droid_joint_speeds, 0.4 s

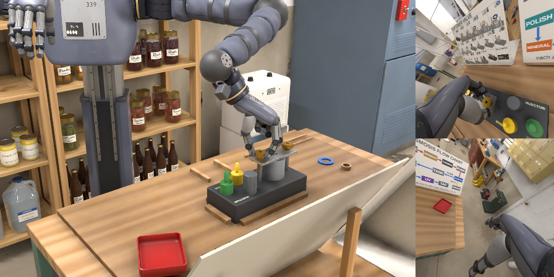R joints 113 21 -87 105 -103 91 -97, 506 -5 1225, 0 0 -100, 100 0 0, 96, tips 15 -12 123, 21 106 124, 4 106 125, -13 107 122, -28 104 102. L joints 85 64 -99 98 54 -96 121, 517 457 979, 0 0 -100, -11 -99 0, 17, tips 14 -30 124, 24 -63 125, 5 -62 125, -10 -43 56, -22 -42 51. Torso joints 761. Base. Camera 1511 294 1445, -92 4 -40, 4 100 0

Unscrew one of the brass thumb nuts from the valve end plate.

[0.00, 0.00, 0.00, 0.00, 0.00, 0.00, 0.00, 0.00, 0.000, 0.000, 0.000, 0.000, 0.000, 0.000, 0.000, 0.000, 0.000, 0.000, 0.000, 0.000, 0.000, 0.000, 0.000, 0.00, 0.06, -0.01, 0.08, -0.07, 0.09, -0.12, 0.78, -0.015, 0.057, 0.015, 0.005, -0.032, 0.007, 0.000, -0.024, 0.006, 0.000, 0.000, 0.000, 0.000, 0.000, 0.000, 0.000, 0.000, 0.000, 0.000]
